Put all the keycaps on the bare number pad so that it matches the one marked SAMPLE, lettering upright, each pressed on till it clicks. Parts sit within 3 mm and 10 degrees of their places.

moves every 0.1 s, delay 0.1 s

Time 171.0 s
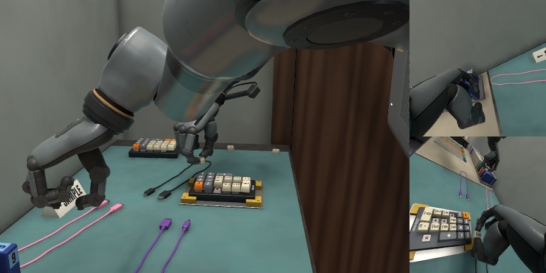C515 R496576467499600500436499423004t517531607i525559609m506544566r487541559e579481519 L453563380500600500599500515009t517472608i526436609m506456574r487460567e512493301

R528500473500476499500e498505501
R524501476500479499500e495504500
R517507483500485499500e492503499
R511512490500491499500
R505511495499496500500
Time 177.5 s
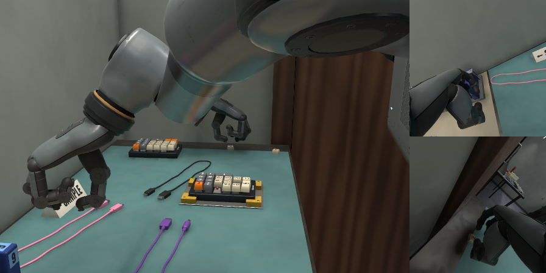C515 R518584537500600499600500493009t517528608i526564609m506544574r487540566e570499520 L453564380500600500599500515009t517472608i526436609m506456574r487460567e513494301

R501511500
R500506500
hold
R500501500
Rt500503500i500497500
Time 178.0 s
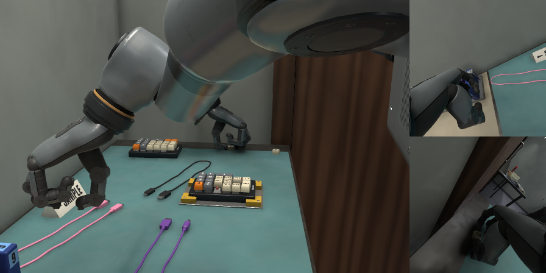C515 R518589537500600500600500493009t517528608i526564609m506544574r487540566e569501520 L453563380500600500599500515009t517472608i526436609m506456574r487460567e512494301

Rt500505500i499495500
hold
Ri499495500
Rt501499499i500499499
Rt501501498i500497498m500500497r500500498
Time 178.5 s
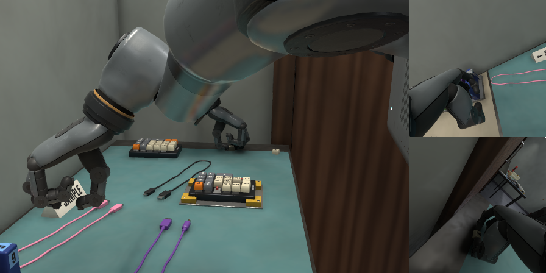C515 R518589537500600500600500493004t517532608i525560610m506544574r487540566e569501520 L453563380500600500599500515009t517472608i526436609m506456574r487460567e512494301

R500500500r500500497
R500496500t501504499i500496499m500500497
R500491500t500503499m500500497r500500497
R500485500m500500497r500500497
R500483500m500500497
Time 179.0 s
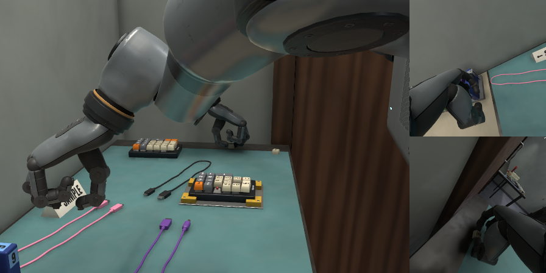C515 R518587537500600500600500493004t517531607i525560609m506544570r487540563e570501520 L453563380500600500599500515009t517472608i526436609m506456574r487460567e512494301

R500488500m500500497r500501498
hold
hold
R500500500r500501498
R500498499500501500500
R500491494500504500500
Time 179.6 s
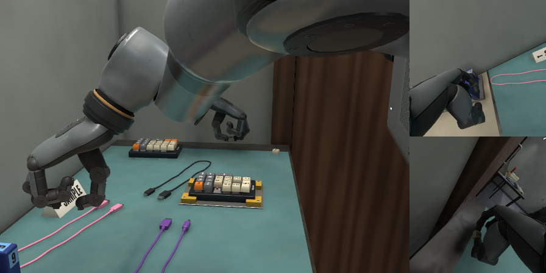C515 R518583537500600499600500493004t517531607i525559609m506544567r487541560e571499521 L453563380500600500599500515009t517472608i526436609m506456574r487460567e512494301

R500485487500508500500
R499483474500515500500e503488499
R499486463500523500500
R498492453500530499500
R498497447499534499500
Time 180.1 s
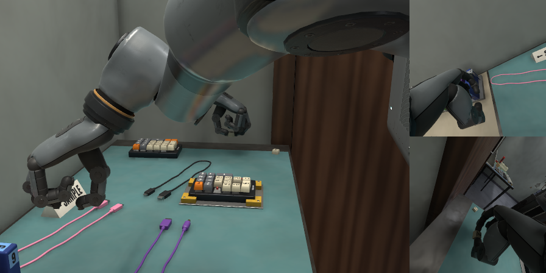C515 R517576527499600500596501472004t517531607i525559609m506544567r487542558e573495521 L453563380500600500599500515009t517472608i526436609m506456574r487460567e512494301

R499499444499535499500
R499499444499535499500e510493502
R499499443499535500500e512492502
R498499443499536500500e516493503
R499499444499536500500e516494503
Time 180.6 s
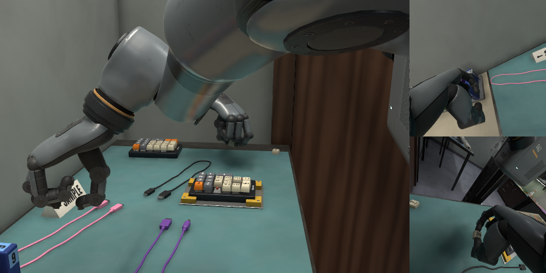C515 R516576498500600501561501421004t517531607i525559609m506544567r487542558e577492521 L453563380500600500599500515009t517472608i526436609m506456574r487460567e512494301

R498499444499535500500e515493502
R499500444499535500500e512494501
R499500445499535500500e511494501
R499500449499532501500e507493500
R499502456498528501500
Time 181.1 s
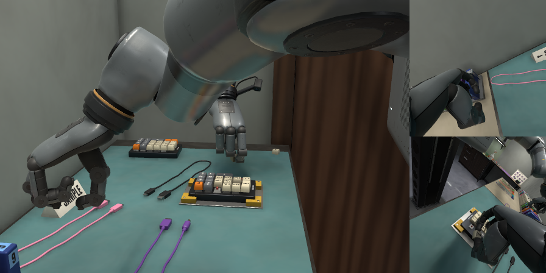C515 R514576468501600502500502400004t517531607i525559609m506544567r487542558e583489522 L453563380500600500599500515009t517472608i526436609m506456574r487460567e512494301

R499507468498520501500
R500511480499512501500
R500510490
R500507496499502501500
hold
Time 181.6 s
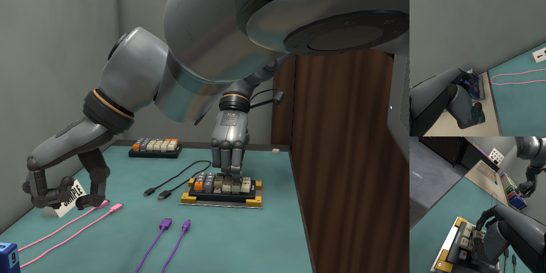C515 R514580453501600501469501405004t517531607i525559609m506544567r487542558e582488521 L453563380500600500599500515009t517472608i526436609m506456574r487460567e512494301

hold
hold
R500502501500499500500
R500503501
R500502500
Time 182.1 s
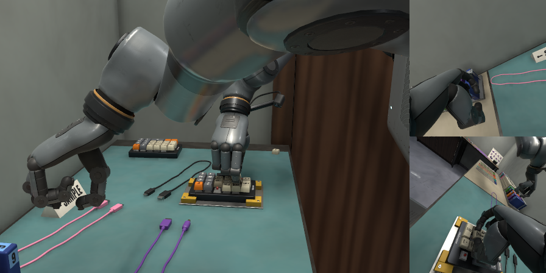C515 R514581453500600500469500405004t517531607i525559609m506544567r487542558e581488522 L453563380500600500599500515009t517472608i526436609m506456574r487460567e512494301

R500501500i500496497m500501499
hold
R500501500t501502500i500497498
Rt500501500i500499500m500499501
Rt500499500i500501501
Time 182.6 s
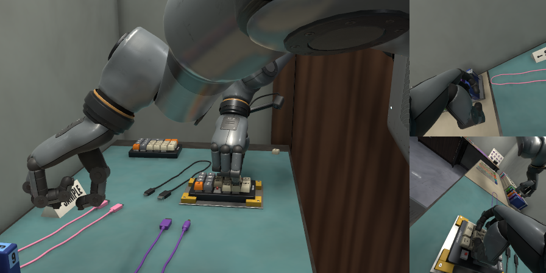C515 R514582453500600500469500405005t517531607i525559609m506545566r487542558e581488522 L453563380500600500599500515009t517472608i526436609m506456574r487460567e512494301

Ri500502501
Rt500498500i500503500
Rt500497500i500503500
Ri500503500
Rt500499500
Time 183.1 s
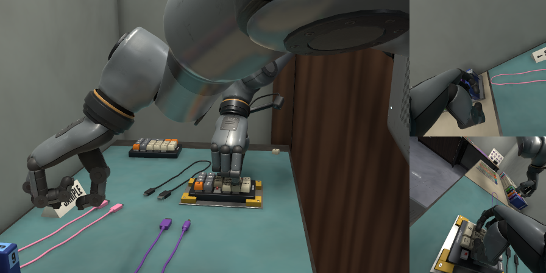C515 R514582453500600500469500405008t517529607i525562609m506544567r487542558e581489522 L453563380500600500599500515009t517472608i526436609m506456574r487460567e512494301

Rt500501500i500501500
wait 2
R500498500
R500497501
R500497504i500501500m500500503r500499503
R500497508m500500505r500499505
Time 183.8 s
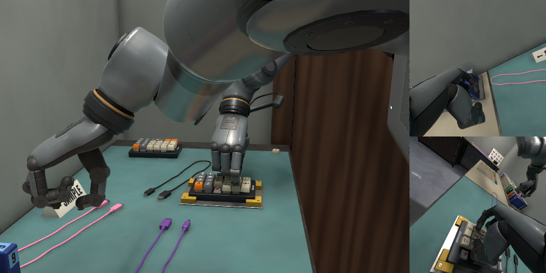C515 R514581454500600500469500405009t517528607i525564609m506544567r487542558e581488522 L453563380500600500599500515009t517472608i526436609m506456574r487460567e512494301

R500499509m500500506r500499506
R500502507m500500505r500499505
R500504504
R499505502r500500502
R500504500
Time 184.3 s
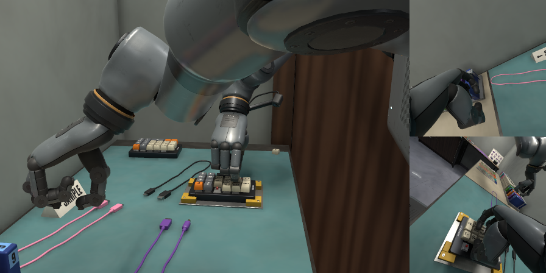C515 R514581457500600500469500405009t517529607i526564609m506543574r487540565e583489522 L453563380500600500599500515009t517472608i526436609m506456574r487460567e512494301

R500502500
R500497501t501500500
R499491501
R495485505500503500500
R490484512500508500500
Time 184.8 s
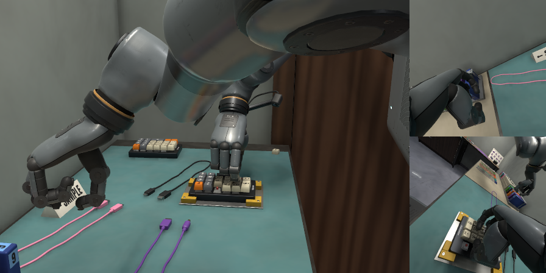C515 R513580457500600500469500405009t517528607i526564609m506543574r487540566e584489522 L453563380500600500599500515009t517472608i526436609m506456574r487460567e512494301

R488490522500515500500
R489496532500522500500
R494499539500527500500
R498500543500531500500
R503500544500533500500
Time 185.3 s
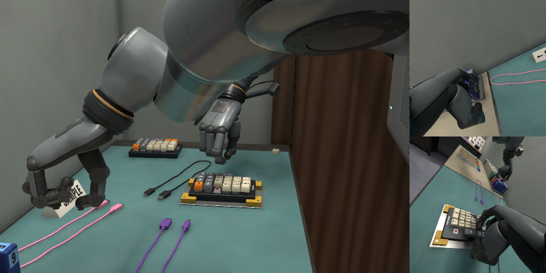C515 R509576471500600500441500420009t518528607i526564609m506543574r487540566e594487523 L453563380500600500599500515009t517472608i526436609m506456574r487460567e512494301

R507500544500533500500
R511500543501532500500
R515500542501532500500
R519500542500533500500
R522499542500533500500e538503488
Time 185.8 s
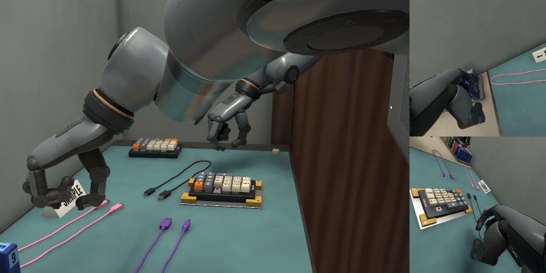C515 R513576494500600500405500468009t518528607i526564609m506543574r487540566e614488521 L453563380500600500599500515009t517472608i526436609m506456574r487460567e512494301

R527500542500533500500
R530500541500533500500
R536500541500533499500
R539501539500533499500
R540505535500530500500e524492480
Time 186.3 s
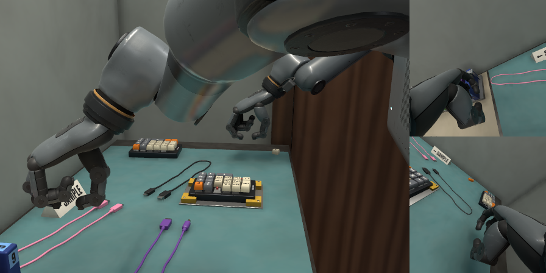C515 R529576517500600500404500529009t518528607i526564609m506543574r487540566e634489512 L453563380500600500599500515009t517472608i526436609m506456574r487460567e513494301

R538509530500525500500e516485483
R532512521500518499500e508487489
R524513512500511499500e504492494
R514511505500505499500e499495498
R505507501e496497501
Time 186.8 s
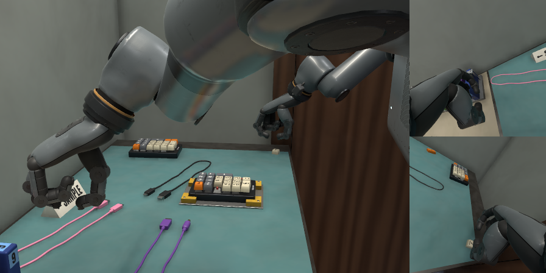C515 R548580530500600500424500565009t518528607i526564609m506543574r487540566e643484504 L453563380500600500599500515009t517472608i526436609m506456574r487460567e512494301

R500503500e497499502
Re500500501
hold
hold
R500507500e494499505
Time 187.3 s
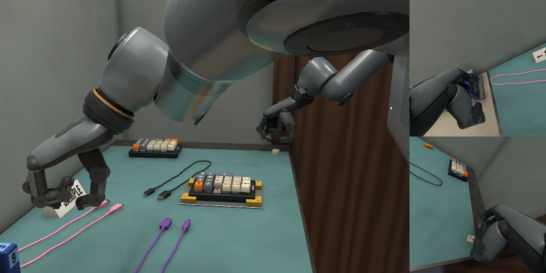C515 R549582530500600500424500566009t518528607i526564609m506543574r487540566e642483504 L453563380500600500599500515009t517472608i526436609m506456574r487460567e512494301

R499514500e489499509
R500516501e488500509
R500515500e487500509
R500511499
R500506500
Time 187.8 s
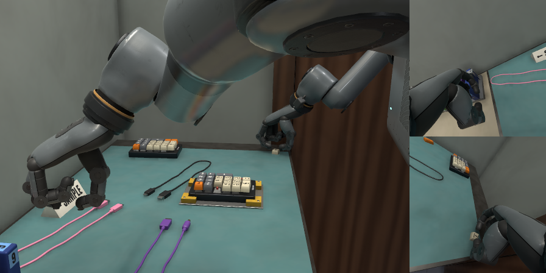C515 R549588530500600500424500566009t518528607i526564609m506543574r487540566e637483508 L453563380500600500599500515009t517472608i526436609m506456574r487460567e512494301

R500502500
hold
hold
Rt500502500i500497500
Rt500505500i500495500
Ri500495500
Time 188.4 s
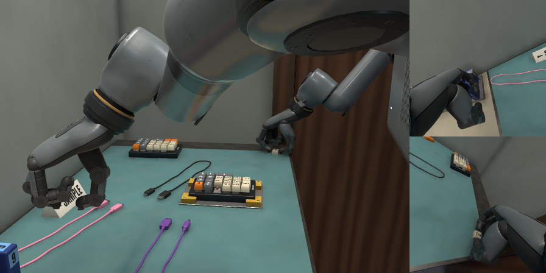C515 R549590530500600500424500565008t518529607i525563609m506543574r487540566e636483509 L453563380500600500599500515009t517472608i526436609m506456574r487460567e512494301

Ri500495500
Rt500498500i500499499
Rt500500499i500497498m500500498r500500498
Rm500500497r500500497
R500496500t501504498i500496498
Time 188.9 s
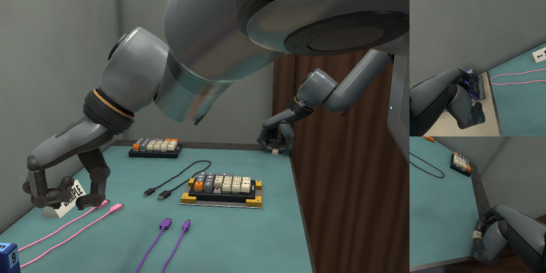C515 R549590530500600500424500566005t517530608i525560609m506543573r487540565e636483509 L453563380500600500599500515009t517472608i526436609m506456574r487460567e512494301

R500491500m500500497r500500497
R500486500i500497499m500500497r500500497
R501483500m500500497
R500488500t500503499m500500497r500501497
R500496500
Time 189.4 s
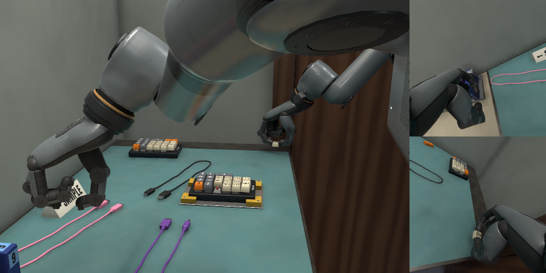C515 R549584530500600500424500566004t518531607i525559609m506544569r487540561e638481506 L453563380500600500599500515009t517472608i526436609m506456574r487460567e512494301

hold
Ri500496498m500501499r500501499
R498498499500499500500
R490491496500496500500
R480484491500492500500
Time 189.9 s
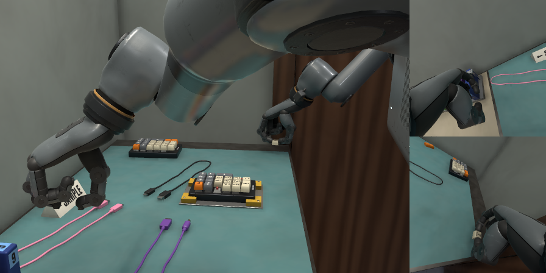C515 R548583530500600500424500565005t517531607i525559609m506544566r487542559e638480506 L453563380500600500599500515009t517472608i526436609m506456574r487460567e512494301

R468482481500485500500
R460484471501479500500
R455490462500473500500
R455497457500469501500
R457500456500467501500
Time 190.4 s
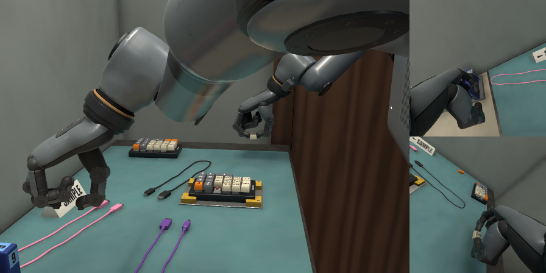C515 R528576516501600500406501533005t517531607i525559609m506544566r487542559e630480511 L453563380500600500599500515009t517472608i526436609m506456574r487460567e512494301

R462500455500467501500
R466499454500467501500
R470498454500467501500
R474499453500467501500
R478500453500467501500
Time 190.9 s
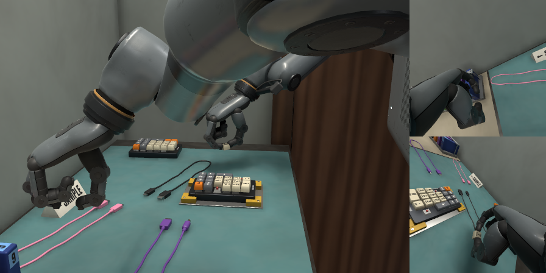C515 R509576492500600500404500472005t517531607i525559609m506544566r487542559e612489522 L453563380500600500599500515009t517472608i526436609m506456574r487460567e512494301

R482500452500467500500e457509505
R486499452500467500500
R491499451500467501500
R496500451500468501500
R501500455500470500500
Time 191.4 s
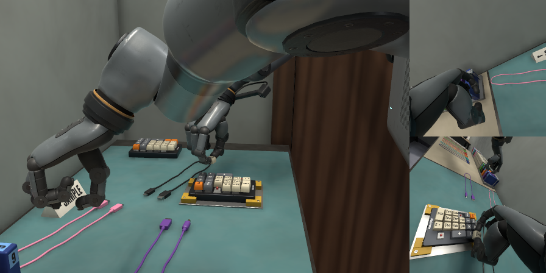C515 R501576466500600500438500421005t517531607i525559609m506544566r487542559e590495524 L453563380500600500599500515009t517472608i526436609m506456574r487460567e512494301

R505502461500474500500
R508507472500482500500
R510511482500489500500
R507510492
R503506498499499500500
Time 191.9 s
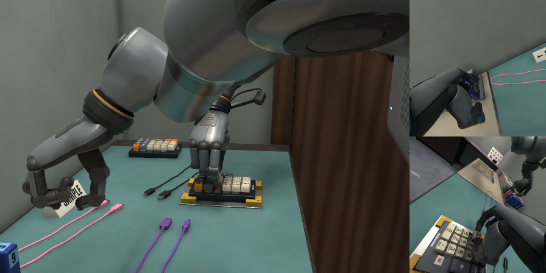C515 R504579450500600501470501405005t517531607i525559609m506544566r487542559e576500523 L453563380500600500599500515009t517472608i526436609m506456574r487460567e512494301

R501503500
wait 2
R500500500
hold
R500501500
R500502501
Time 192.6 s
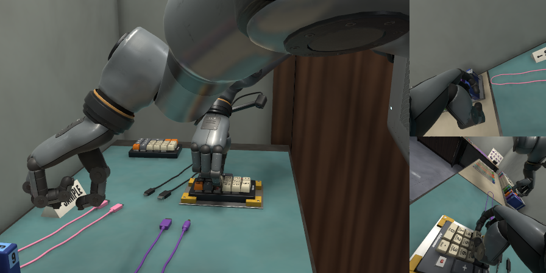C515 R504580450500600500470500405005t517531607i525559609m506544566r487542559e576501523 L453563380500600500599500515009t517472608i526436609m506456574r487460567e512494301

R500503501
R500502500
R500502500
Rt501502500i500497499
Rt500501500i500499500
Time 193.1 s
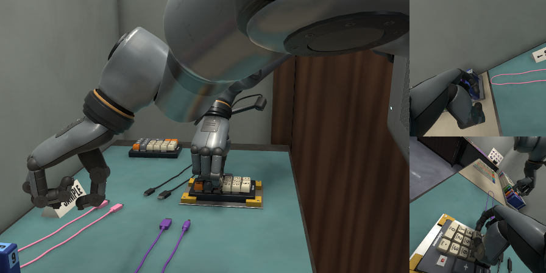C515 R504582450500600500470500405005t517531607i525559609m506544566r487542559e576502523 L453563380500600500599500515009t517472608i526436609m506456574r487460567e512494301

Rt500499500i500501500
Ri500502500
Rt500498500i500502500
Rt500497500i500503500
Ri500503500m500500501r500500501
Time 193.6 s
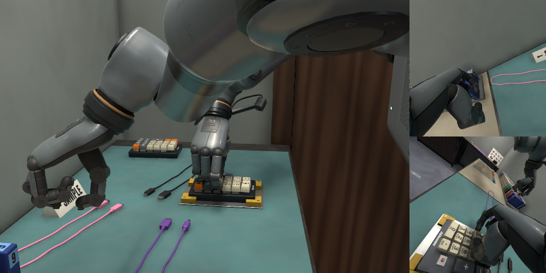C515 R504582450500600500470500405007t517529607i525561609m506544566r487542559e576502523 L453563380500600500599500515009t517472608i526436609m506456574r487460567e512494301

Rt500499500m500499504r500499504
Rt500501500m500500506r500499505
Rm500500506r500499505
Rm500500504r500499504
Rm500500503
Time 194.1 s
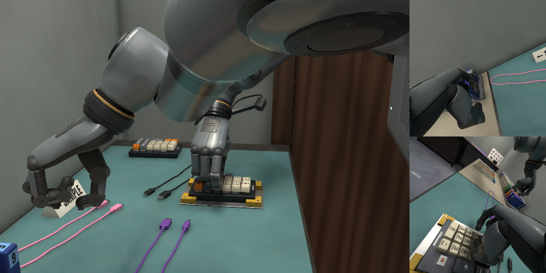C515 R504582450500600500470500405009t517528607i525564609m506544573r487541564e576502523 L453563380500600500599500515009t517472608i526436609m506456574r487460567e512494301

hold
Rr500500501
R500498500
R500497500
R500497504
R499497508
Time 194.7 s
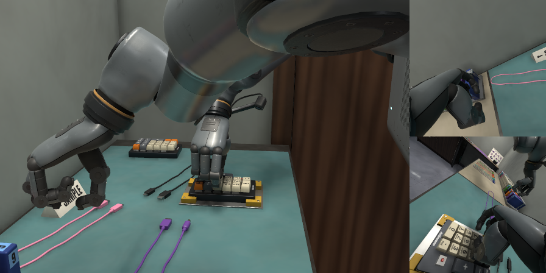C515 R504581450500600500470500405009t517529607i525564609m506544575r487540566e576502523 L453563380500600500599500515009t517472608i526436609m506456574r487460567e512494301

R499499509
R499502508
R500504505
R500505501
R500504500
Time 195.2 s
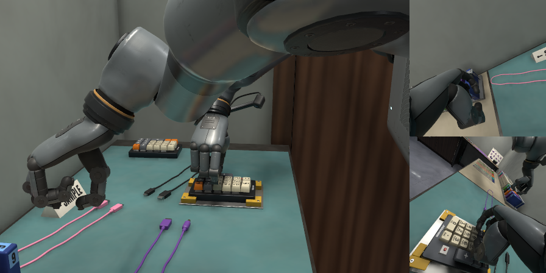C515 R503581454500600500470500405009t517529607i525564609m506544575r487540566e578501523 L453563380500600500599500515009t517472608i526436609m506456574r487460567e512494301

hold
R500497500t500500501i500501500e499494499
R500491501t500497501i500504500e502493500
R496485502500504500500t500491501i501509500e503493500
R492484505500509500500i501509500
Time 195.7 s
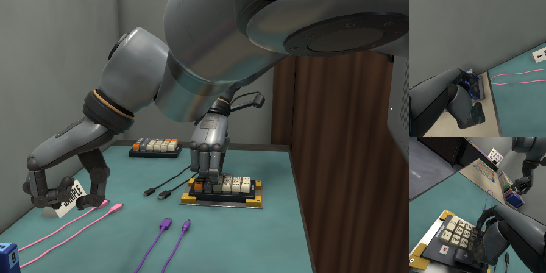C515 R503580454500600500470500405010t517528608i526565609m506544575r487540566e578500523 L453563380500600500599500515009t517472608i526436609m506456574r487460567e512494301

R484489510500516500500t500493501
R477496514500524500500t500497500
R470500519500531500500t500499499
R467501521500535500500
R466500521500536500500
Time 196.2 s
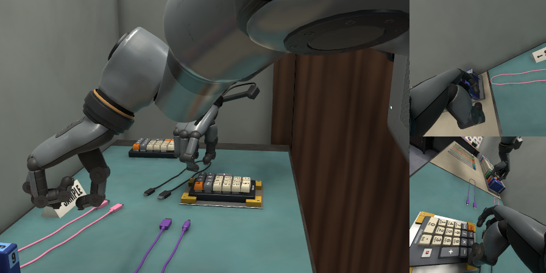C515 R493576460500600500438500421023t517519608i526574609m506544575r487540566e579498523 L453563380500600500599500515009t517472608i526436609m506456574r487460567e512494301

R465500521500536500500
R464501522500537500500
R464501523500537500500e483513495
R465501523500537500500
R464500522501537501500
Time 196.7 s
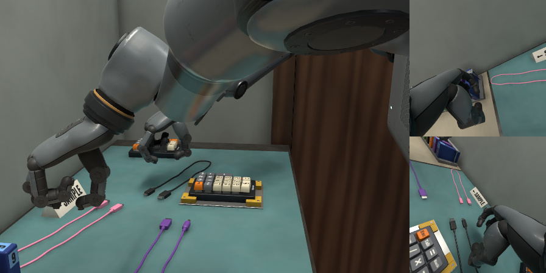C515 R475576472501600499403501477023t517519607i526574609m506544575r487540566e574503522 L453563380500600500599500515009t517472608i526436609m506456574r487460567e512494301

R464501522501537500500
R464500522501537500500
R464501522501537500500e465509480
R464501522501537500500
R464501523501537500500
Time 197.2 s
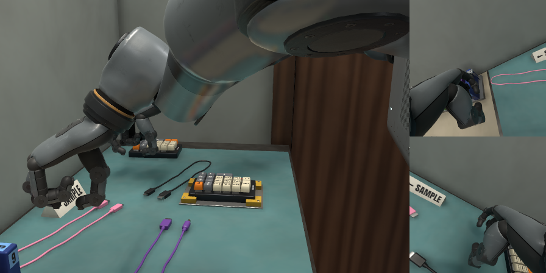C515 R456576484501600499410501544023t517519607i526574609m506544575r487540566e559510515 L453563380500600500599500515009t517472608i526436609m506456574r487460567e512494301

R464501522501537500500
R467502520501534500500
R473505517501529500500
R482509511501520500500
R489513507501512500500
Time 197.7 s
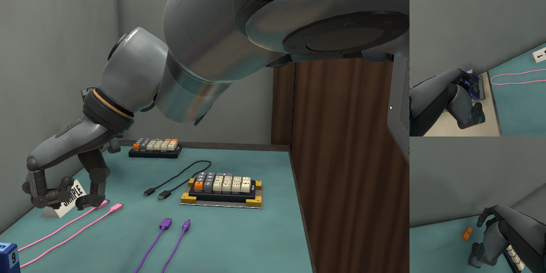C515 R439576496500600499453501588023t517519607i526574609m506544575r487540566e539516497 L453563380500600500599500515009t517472608i526436609m506456574r487460567e512494301

R495511504501506500500
R499507501
hold
hold
R500500500
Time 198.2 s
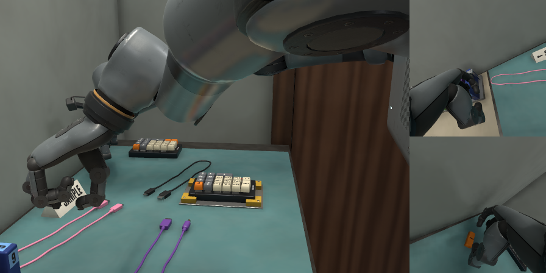C515 R436581498500600500464500593023t517519607i526574609m506544575r487540566e535519490 L453563380500600500599500515009t517472608i526436609m506456574r487460567e512494301

hold
R500501500
R500507500
R500514500
R500517500e497505495
R500515500
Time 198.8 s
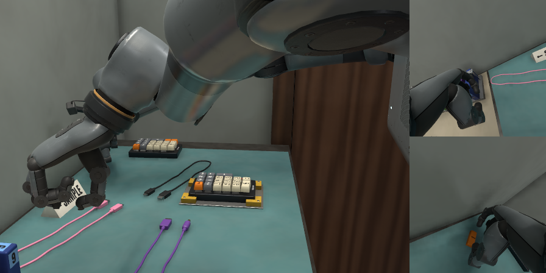C515 R436584498500600500464500593023t517519607i526574609m506544575r487540566e535520489 L453563380500600500599500515009t517472608i526436609m506456574r487460567e512494301

R500509500
R501506500
hold
hold
Rt500502500i500497500
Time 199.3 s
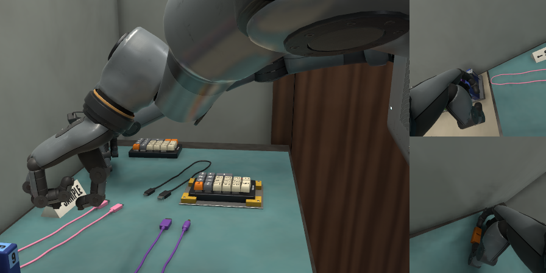C515 R436589498500600500464500593023t517519607i526574609m506544575r487540566e534522488 L453563380500600500599500515009t517472608i526436609m506456574r487460567e512494301

Rt500505500i500495500
hold
R500500500i500495500
Rt500499500i500499499
Rt501501499i500497498m500500497r500500498
